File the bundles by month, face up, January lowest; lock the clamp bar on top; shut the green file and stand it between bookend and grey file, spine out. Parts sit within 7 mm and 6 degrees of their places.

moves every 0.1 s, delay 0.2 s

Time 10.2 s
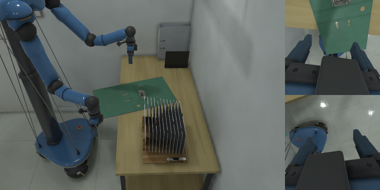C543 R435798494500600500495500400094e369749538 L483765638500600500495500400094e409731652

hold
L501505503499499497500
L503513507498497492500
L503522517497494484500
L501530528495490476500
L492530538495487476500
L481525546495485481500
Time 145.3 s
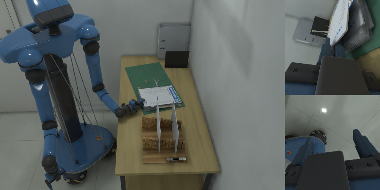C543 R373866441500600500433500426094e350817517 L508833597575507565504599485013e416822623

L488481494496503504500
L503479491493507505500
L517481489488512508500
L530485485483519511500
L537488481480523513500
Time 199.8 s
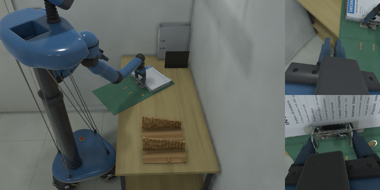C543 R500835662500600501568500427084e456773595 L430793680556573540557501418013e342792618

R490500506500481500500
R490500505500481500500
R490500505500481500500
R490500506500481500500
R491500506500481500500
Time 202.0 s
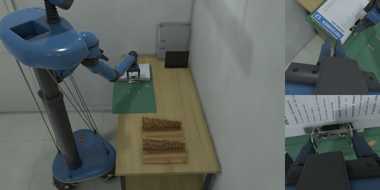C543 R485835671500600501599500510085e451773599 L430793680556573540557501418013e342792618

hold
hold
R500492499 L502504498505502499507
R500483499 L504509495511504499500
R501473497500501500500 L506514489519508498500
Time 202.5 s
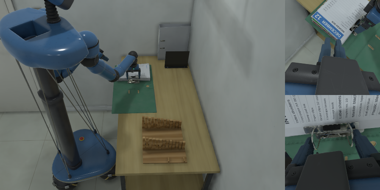C543 R485835671500600500599500512094e451773599 L431793680556572540557501418013e342792618

R504467492501502499500 L508517484526512496500
R511469479504506497500 L509518479530516495500
R517476466506510495500 L510517476532519495500
R522484453507513493500 L511518473531521494500
R525489444507515492500 L511519471530523493500
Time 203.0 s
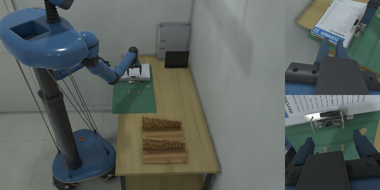C543 R489820665503600505600497505094e450776595 L435802673570548554540536416020e324788611

R524490439507516493500 L509519471528523491500
R522490438506516493500 L506521470526524490500
R521489437505516493500 L502521467526524489500
R521488437504516493500 L498520465525523488500
R521487437504516494500 L495521462524523488500
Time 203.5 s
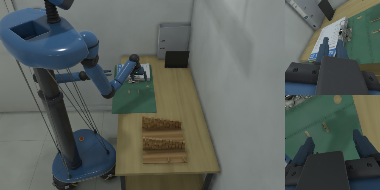C543 R501813634519597515596485476094e444787571 L440813657594510533516574434020e313784608

R521487437504517495500 L494525458525525489500
R521486437503518495500 L496531455525526492500
R521485437503518495500 L498538455525527496500
R519484437503518495500 L502542460524526499500
R518483437503518494500 L505542466522524502500
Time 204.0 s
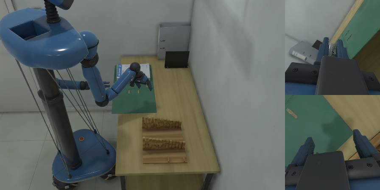C543 R512805600534593514582479447094e435791555 L437828634598487486509595469020e323788607

R517483436503519493500 L505533476518519503500
R515484434502519493500 L504523485512512503500
R513486433502519492500 L503511493506506502500
R511489433501519491500 L501503498
R508492432499518490500
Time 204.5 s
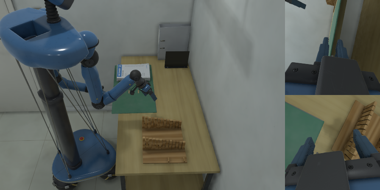C543 R520797568546588507559476423094e430792549 L438845620588499452501600498020e338791615

R505494431498518490500
R501497433498517490500
R499499438497516490500
R497500452496512492500
R497500468497508495500
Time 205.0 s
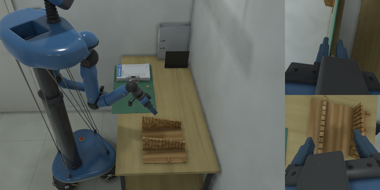C543 R524793529562578488523467408094e423792549 L438846620587500451500600500020e339791616

R498501484
hold
R501500499499501500500
hold
R500500500
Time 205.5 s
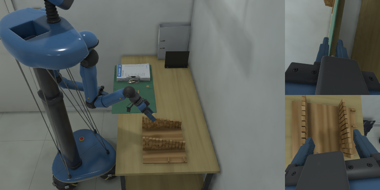C543 R523793517565573480512464408094e420792550 L438846620587500451500600500020e339791616

L501500500
L504500498
L509500495
L514500491
L518499490
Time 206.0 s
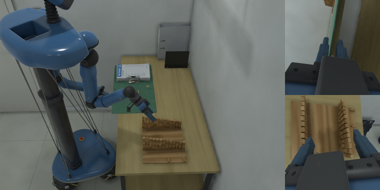C543 R523793517565573479511463408094e420792550 L440846619587500451500600500020e339791616

L516499492
L510500494
L505500497
hold
hold
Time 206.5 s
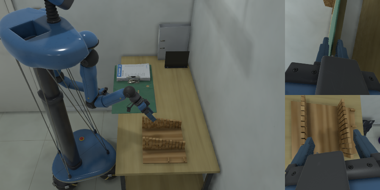C543 R523793517565573479512463408094e420792550 L447846615587500451500600500020e342792619

L499500500500500500480
hold
hold
hold
hold
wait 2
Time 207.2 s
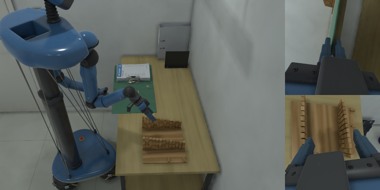C543 R523793517565573479512463408094e420792550 L447846615587500451500600500005e342792619

hold
L500495500497500500500
L500490500492500500500
L500482501486500499500
L500475503481500499500
L500468507476500499500
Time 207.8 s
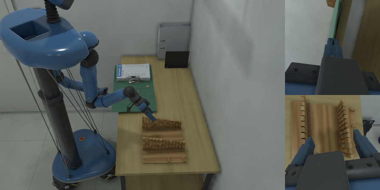C543 R523793517565573479512463408094e420792550 L447844615587497451500600494002e342792619

L500463511472500498500
L500462515470500498500
L500464519470500498500
L499466523469500498500
L499468526469500498500
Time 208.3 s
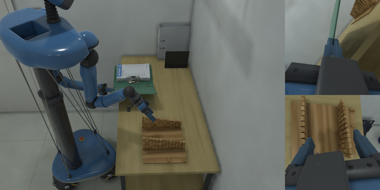C543 R523793517565573479512463408094e420792550 L447826620587474458502587450002e340792618

L499472529470500498500
L499475531470500498500
L499479534470500498500
L499483535470500498500
L499487537470500499500
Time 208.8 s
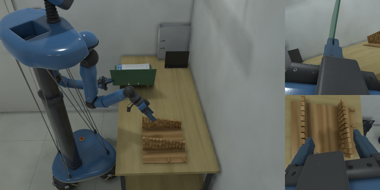C543 R523793517565573479512463408094e420792550 L446809636586451483504539408002e338791617

L499490538470500499500
L499495538470499499500
L499499538470499499500
L499502537471500499500
L499506536471500499500
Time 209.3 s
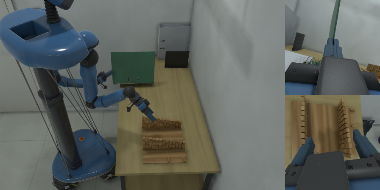C543 R523793517565573479512463408094e420792550 L445804656584448514504480402002e336791616

L500510535470500499500
L500513533470500499500
L500517532470500499500
L500520530470500499500
L500523528470499499500
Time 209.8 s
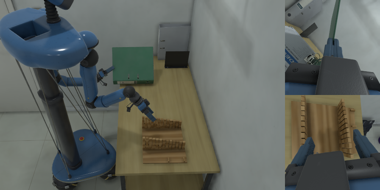C543 R523793517565573479512463408094e420792550 L444809676583463541503429429002e336791615

L500524525471499499500
L500525522472500499500
L500525518474500499500
L501523513477499499500
L501520509481499499500
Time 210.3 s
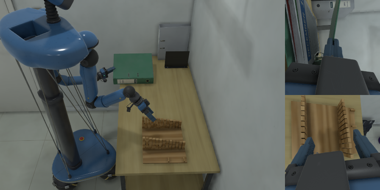C543 R523793517565573479512463408094e420792550 L444822689583489555501402480002e338791615

L501516506485500500500
L500512505488499500500
L500510504491499500500
L500505505495499500500
hold
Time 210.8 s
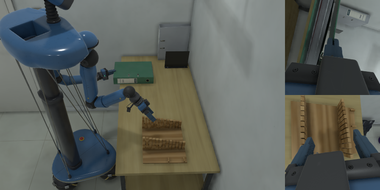C543 R523793517565573479511463408094e420792550 L444832692583507556499401513002e340791616

L499502503
hold
hold
L499502503499499500512
hold
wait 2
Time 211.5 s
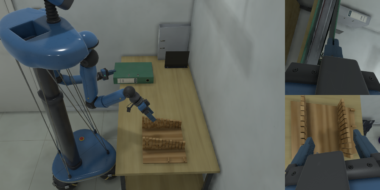C543 R523793517565573479511463408094e420792550 L444832693583507555499401514002e340792616

hold
hold
hold
hold
hold
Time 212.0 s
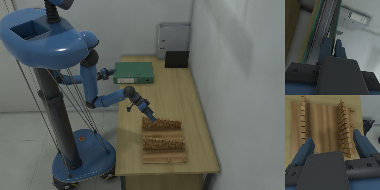C543 R523793517565573479512463408094e420792551 L444833694582508556499401515014e340792616

hold
L496500497
L490499493
L482498490500499501500
L475498490500498502500
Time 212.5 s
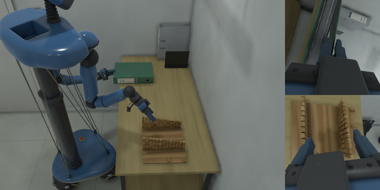C543 R523793517565573479512463408094e420792550 L443833693583508556499401515014e339791615

L470502499499495505500
L465507512497490510540
L460513528495485516540
L457518539493483520540
L459517538492485518540
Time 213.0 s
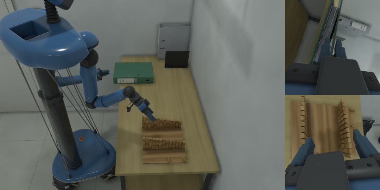C543 R523793517565573479512463408094e420792550 L429834692576516562506402518014e331789607

L464513532491488514540
L466512529491489512540
L460513532490490512540
L451515535487491511500
L446514534487494507500
